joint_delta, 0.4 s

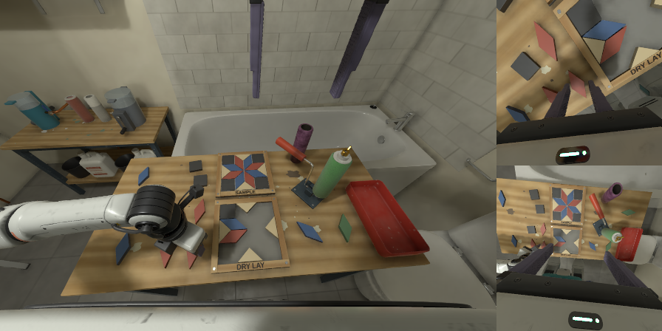R joints 136 19 -107 81 -47 98 -123, 432 -84 430, 0 0 -100, 0 -100 0, 128. L joints 53 48 -81 136 -121 94 61, 275 161 44, 0 0 -100, -41 -91 0, 46. Torso joints 378. Base. Head 0 50. Camera 147 0 563, 64 0 -77, 0 -100 0

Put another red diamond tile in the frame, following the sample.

L493515499504493491501500 E500499
